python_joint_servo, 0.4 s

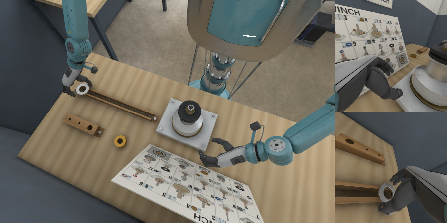R joints 81 63 -135 71 31 -21 105, 455 -567 36, 0 0 -100, 84 -55 0, 72, tips 15 4 125, 21 91 126, 4 90 125. L joints 45 30 -66 68 108 -32 -10, 500 58 82, -26 -66 -71, -92 39 -3, 54, tips 15 -12 124, 21 -81 125, 5 -81 126. Torso joints 439. Base. Camera 643 -20 725, -32 -17 -93, -39 92 -4
right.servo_j([1.419, 1.099, -2.353, 1.243, 0.537, -0.363, 1.828])
right.gripper.move(0.072)
right.move_thumb(0.015, 0.004, 0.125)
right.move_index(0.021, 0.091, 0.126)
right.move_middle(0.004, 0.090, 0.125)
left.servo_j([0.792, 0.520, -1.156, 1.181, 1.885, -0.553, -0.178])
left.gripper.move(0.054)
left.move_thumb(0.015, -0.012, 0.124)
left.move_index(0.021, -0.081, 0.125)
left.move_middle(0.005, -0.081, 0.126)
torso.move(0.439)
base.move(0.000, 0.000, 0.000)

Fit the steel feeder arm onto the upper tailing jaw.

right.servo_j([1.450, 1.086, -2.406, 1.245, 0.524, -0.355, 1.871])
right.gripper.move(0.067)
right.move_thumb(0.015, 0.007, 0.125)
right.move_index(0.021, 0.089, 0.126)
right.move_middle(0.004, 0.086, 0.125)
left.servo_j([0.793, 0.521, -1.157, 1.183, 1.885, -0.553, -0.176])
left.gripper.move(0.055)
left.move_thumb(0.016, -0.012, 0.124)
left.move_index(0.021, -0.082, 0.125)
